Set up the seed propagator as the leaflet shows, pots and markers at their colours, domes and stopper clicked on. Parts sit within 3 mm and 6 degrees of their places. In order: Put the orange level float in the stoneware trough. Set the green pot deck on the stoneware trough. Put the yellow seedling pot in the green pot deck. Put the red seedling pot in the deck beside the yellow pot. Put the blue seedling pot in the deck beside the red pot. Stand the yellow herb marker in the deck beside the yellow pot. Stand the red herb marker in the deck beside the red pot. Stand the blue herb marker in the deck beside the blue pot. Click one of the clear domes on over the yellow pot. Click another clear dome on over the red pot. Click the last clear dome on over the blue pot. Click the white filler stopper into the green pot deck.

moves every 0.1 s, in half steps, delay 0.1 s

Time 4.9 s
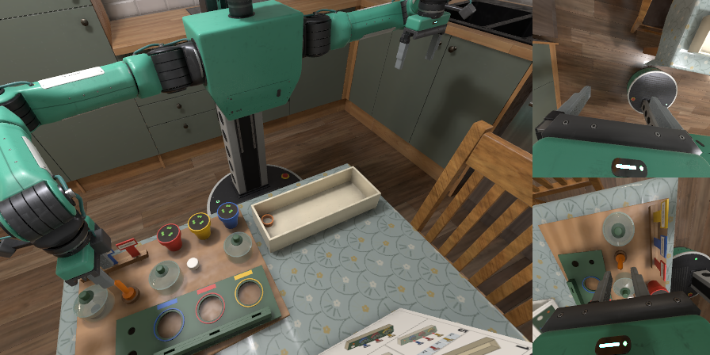C545 R412630314500600500458500591035e348573383 L607591457500600499409500459110e630577538

L504496511
L502496512500500498500e495494507
Le496494503
hold
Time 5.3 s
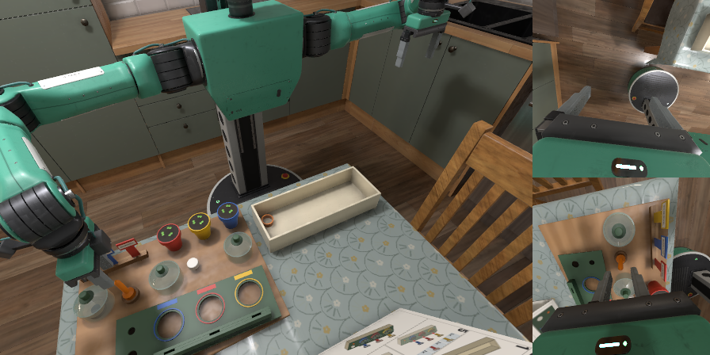C545 R412630313500600500458500591035e348572383 L608590459501600500409500459110e629577541

R500500502
hold
L500498502
hold
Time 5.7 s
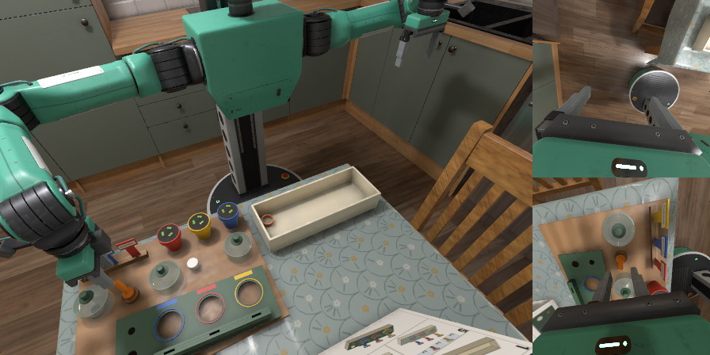C545 R412630313500600500458500591035e348572383 L608590459501600500409500459110e629577541

R499496504
hold
hold
hold
R502510500
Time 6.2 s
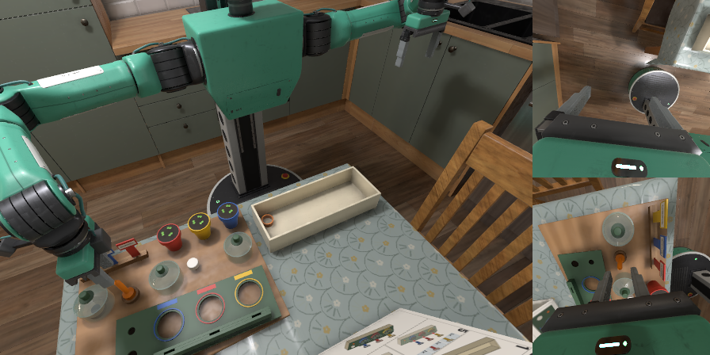C545 R412630314500600500458500591035e348572383 L608590459501600500409500459110e629577541

R504524499
R504538501
R502546502
R500540502
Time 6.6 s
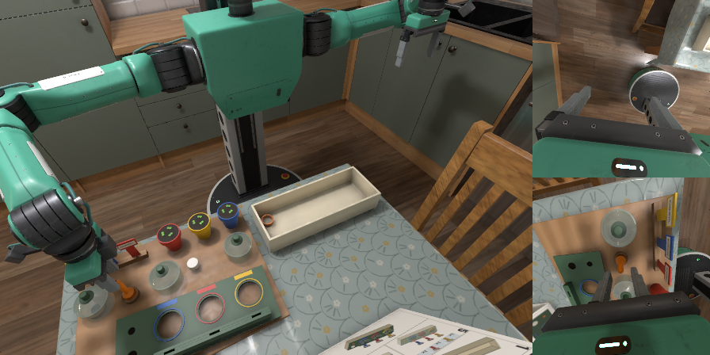C545 R412636313500600500458500591035e348573382 L608590459501600500409500459110e629577541

R498526502500500500497
R500512502
R500504502
hold
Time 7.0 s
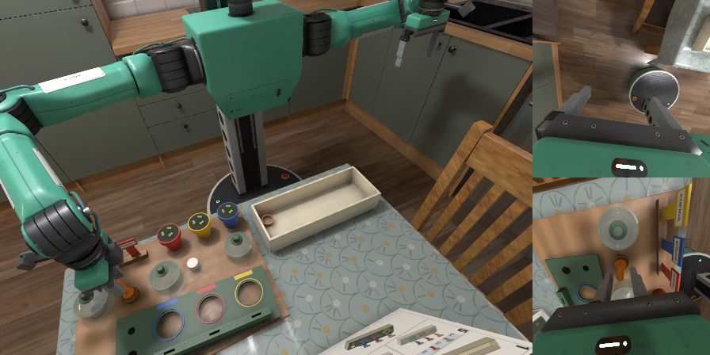C545 R413642314500600500458500591032e349574382 L608590459501600500409500459110e629577541

R498498500500500500476
hold
hold
R500498502
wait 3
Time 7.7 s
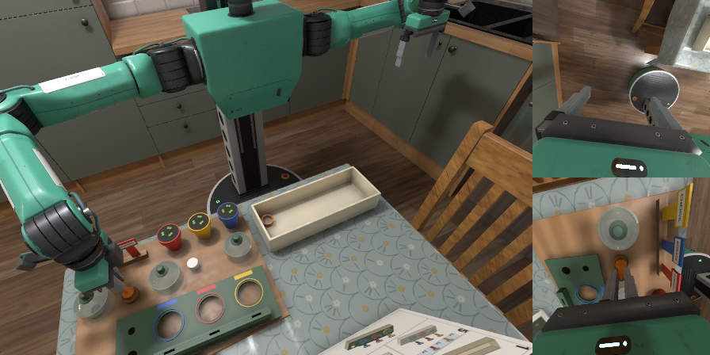C545 R413642313500600500458500591011e349574381 L608590459501600500409500459110e629577541

R500484502
R500464502
R505436505
R512416510
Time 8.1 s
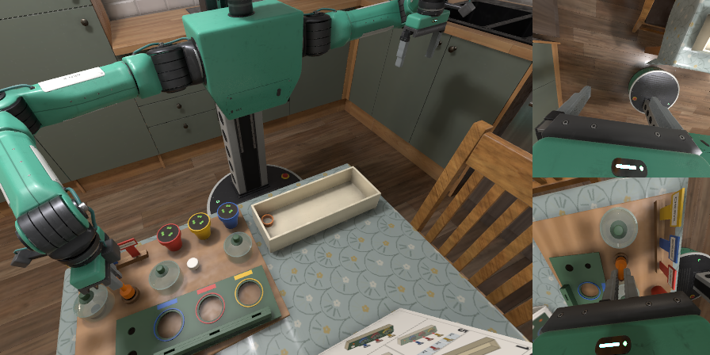C545 R413637313500600500458500591011e349574382 L608590459501600500409500459110e629577541

R533414523
R555428537e514476487
R573452546e519474482
R585474552e528476475
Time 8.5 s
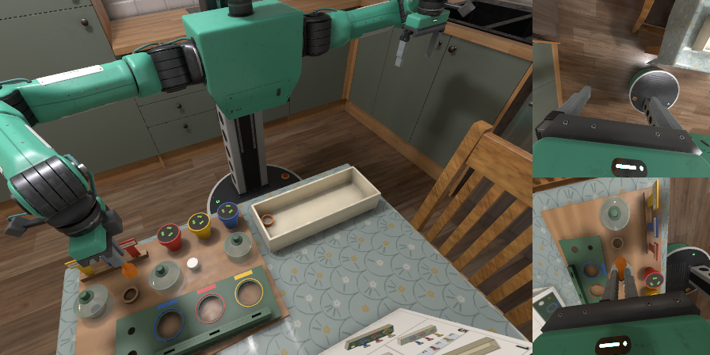C545 R422620319500600500458500591011e350570381 L608590459501600500409500459110e629577541

R589490555500500500500
R590496557
R590498557
R590498557
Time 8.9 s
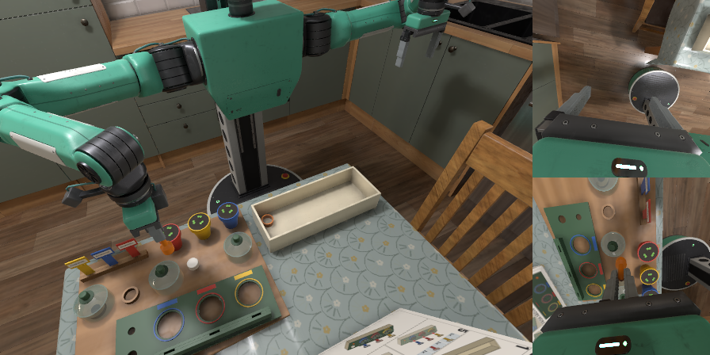C545 R441619331500600500458500591011e356566375 L608590459501600500409500459110e629577540

R590498557e552476462
R590496557
R589496555
R589498555
